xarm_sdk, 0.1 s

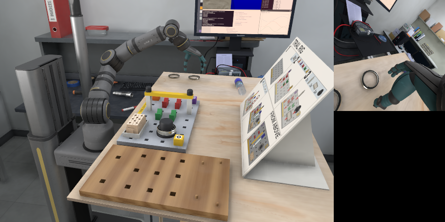R 417 312 58, 0 0 -100, 93 37 0, 68, tips 13 -1 104, 17 80 105, 4 79 105. Base. Camera 578 -894 438, -21 87 -44, 97 23 -1
arm.set_servo_cartesian([417.2, 312.1, 57.6, 179.7, -0.1, 111.7])
arm.set_gripper_position(718)
arm.move_thumb(12.5, -1.2, 104.3)
arm.move_index(17.5, 79.7, 105.5)
arm.move_middle(3.7, 79.3, 104.8)
base.move(0.0, 0.0, 0.0)

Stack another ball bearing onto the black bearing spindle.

arm.set_servo_cartesian([417.3, 344.0, 32.5, 179.3, -0.5, 110.6])
arm.set_gripper_position(716)
arm.move_thumb(12.3, -1.1, 104.3)
arm.move_index(17.4, 79.9, 105.4)
arm.move_middle(3.8, 79.5, 104.8)
base.move(0.0, 0.1, 0.0)
